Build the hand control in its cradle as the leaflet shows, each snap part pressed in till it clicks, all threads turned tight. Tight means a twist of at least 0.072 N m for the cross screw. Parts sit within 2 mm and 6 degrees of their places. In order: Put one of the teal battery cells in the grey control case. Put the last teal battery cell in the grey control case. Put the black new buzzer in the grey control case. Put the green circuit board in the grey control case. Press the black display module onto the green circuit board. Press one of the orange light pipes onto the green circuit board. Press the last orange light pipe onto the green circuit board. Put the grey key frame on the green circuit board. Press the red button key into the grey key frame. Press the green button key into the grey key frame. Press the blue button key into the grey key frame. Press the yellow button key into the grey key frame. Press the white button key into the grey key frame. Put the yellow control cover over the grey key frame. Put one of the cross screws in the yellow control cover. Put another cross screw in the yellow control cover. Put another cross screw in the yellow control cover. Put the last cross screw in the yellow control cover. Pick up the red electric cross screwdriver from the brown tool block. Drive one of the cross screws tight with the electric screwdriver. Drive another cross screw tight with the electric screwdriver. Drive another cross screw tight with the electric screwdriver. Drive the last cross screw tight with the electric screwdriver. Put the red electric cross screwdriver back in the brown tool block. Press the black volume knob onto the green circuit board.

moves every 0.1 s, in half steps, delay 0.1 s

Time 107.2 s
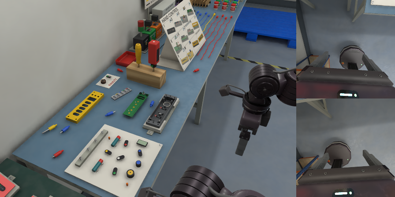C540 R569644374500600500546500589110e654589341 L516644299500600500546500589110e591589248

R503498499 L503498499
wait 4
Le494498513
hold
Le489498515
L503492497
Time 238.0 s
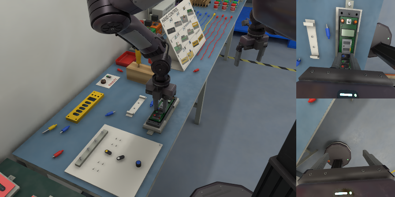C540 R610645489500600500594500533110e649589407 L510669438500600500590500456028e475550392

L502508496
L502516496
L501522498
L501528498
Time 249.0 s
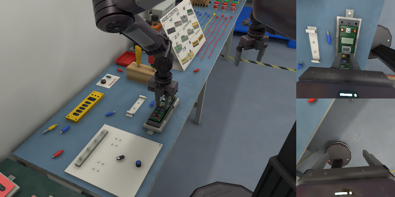C540 R610645489500600500594500533110e649589407 L512669443500600500590500457028e477551396

L503502499500500500500
hold
hold
hold
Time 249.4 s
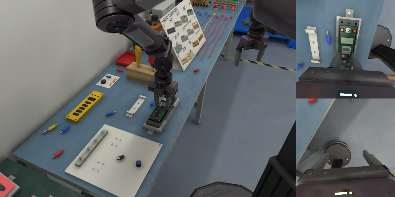C540 R610645489500600500594500533110e649589407 L512670443500600500590500457041e477552396

L501496498
L501482498
L501462498
L499438493500498500500
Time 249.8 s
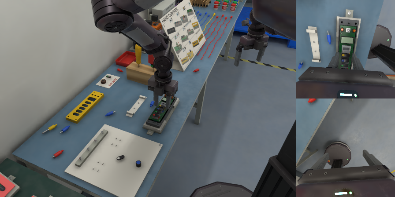C540 R610645489500600500594500533110e649589407 L511667442500600500590500456041e477551395

L492420483500494500500
L479420464500484500500
L465432442500476500500
L453458425500470500500
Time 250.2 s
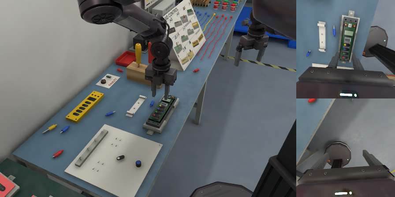C540 R610645489500600500594500533110e649589407 L508651437500600500593500464041e471543388

L448482417500466500500
L447494414500464500500
L446498416500464500500
L448498417500466500500
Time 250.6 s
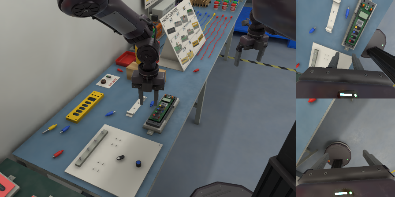C540 R609645489500600500594500533110e649589407 L496647419500600500599500489041e467532370

L448498417500466500500
L446498416500464500500
L446500416500464500500
L448510417500466500500
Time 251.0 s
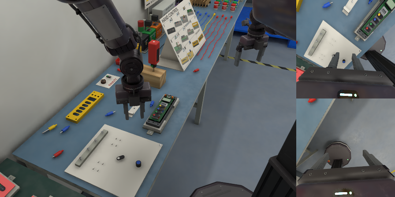C540 R610645489500600500594500533110e648589407 L484647401500600500599500516041e468521357

L449524419500468500500
L459544435500474500500
L473560454499480502500
L487556476499490502500
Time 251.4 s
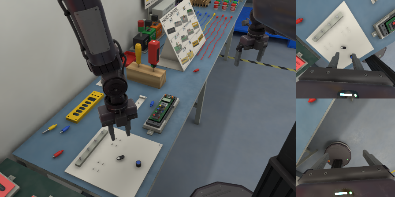C540 R610645489500600500594500533110e648589407 L473657385500600500592500539041e468518354

L498540490500496500500
L502520496
hold
hold
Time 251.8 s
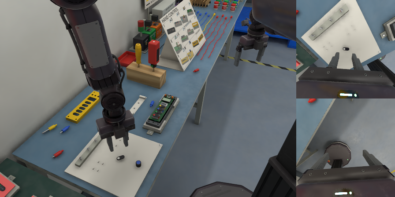C540 R610645489500600500594500533110e648589407 L472663383500600499591500541041e468522356

hold
L503508499
L504522502
L504540502
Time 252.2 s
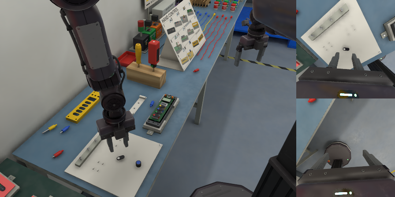C540 R610645489500600500594500533110e648589407 L472664383500600500591500541041e468523356

L504550500e499542530
L505546498
L500538500
L502528496
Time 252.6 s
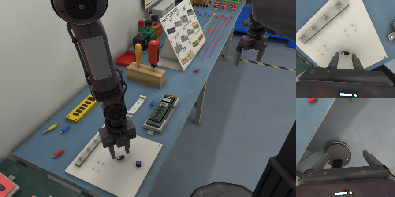C540 R610645489500600500594500533110e648590407 L472674384500600500591500541041e468531361

L503520499
hold
hold
hold
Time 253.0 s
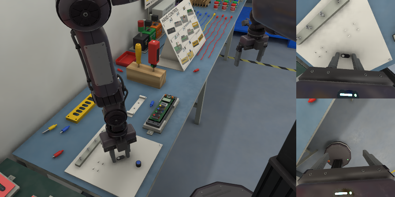C540 R610645489500600500594500533110e648590407 L472678384500600500591500541041e469535364

L503498499500500500460
hold
hold
hold
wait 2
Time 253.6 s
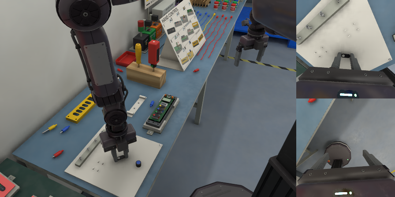C540 R610645489500600500594500533110e648590407 L473678384500600499591500541028e469535364

L501492498
L501476498
L502454501
L504432502
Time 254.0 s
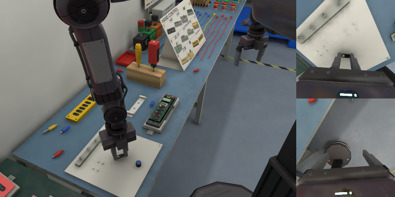C540 R610645489500600500594500533110e648590407 L472675384500600499591500541028e468533363

L513418510500506500500
L522416528500512500500
L535430549500520500500
L546454567500526500500
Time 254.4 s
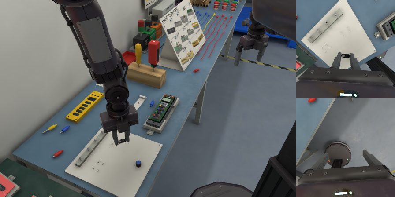C540 R610645489500600500594500533110e648590407 L475658388500600500594500535028e468521355

L552476579500530500500
L555492582500532500500
L556498583500534500500
L557498581500534500500
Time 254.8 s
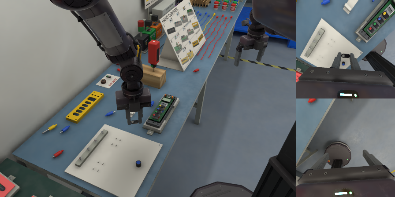C540 R610645489500600500594500533110e648590407 L487653405500600500599500512028e467524359

L556498583500532500500e500544568
L555500581500532500500
L555498582500532500500
L555498581499532502500
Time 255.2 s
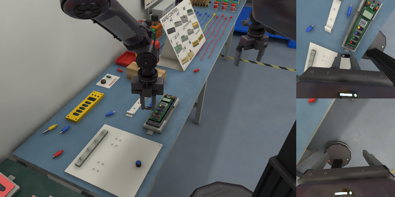C540 R610645489500600500594500533110e648589407 L498653424500600500599500487028e467534373

L556504583500532500500
L554514578500532500500
L548528568502528501500
L537548550502520501500e533536566
